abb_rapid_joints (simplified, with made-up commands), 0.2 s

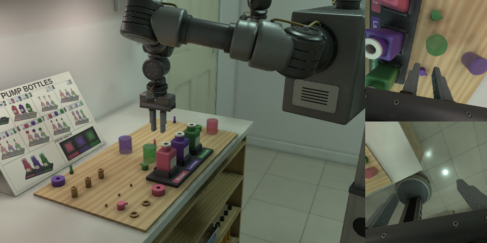R joints 130 39 -122 111 -75 26 156, 488 -311 298, 0 0 -100, 0 -100 0, 110. L joints 103 31 -119 101 -66 7 84, 528 253 117, -1 -1 -100, 97 26 -1, 24. Torso joints 804. Base. Camera -285 1118 595, 59 -72 -36, -77 -63 0
T_ROB_R: MoveAbsJ [130.2,39.5,-122.0,110.9,-75.1,26.4,156.2], v10, fine, tool0;
T_ROB_R: g_MoveTo 110.0;
T_ROB_L: MoveAbsJ [103.2,31.2,-119.0,101.0,-66.0,7.4,83.6], v10, fine, tool0;
T_ROB_L: g_MoveTo 23.6;
Set_torso [803.8];
Set_base [0.0,0.0,0.0];

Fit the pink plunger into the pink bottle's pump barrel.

T_ROB_R: MoveAbsJ [130.2,39.5,-122.0,110.9,-75.1,26.4,156.3], v10, fine, tool0;
T_ROB_L: MoveAbsJ [98.3,23.2,-119.3,87.4,-63.9,8.8,79.4], v300, fine, tool0;
